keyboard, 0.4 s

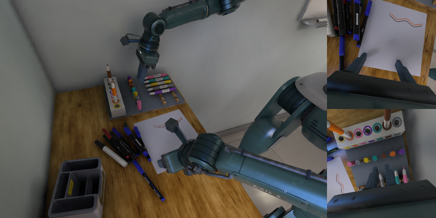R -76 423 607, -26 96 -8, -33 -1 94, 20. L 50 485 289, -22 86 46, 90 0 43, 80. Base. Camera 501, 2 70 72, 100 -4 0

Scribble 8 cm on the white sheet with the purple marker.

R> d65 f2 s9 i10 l29
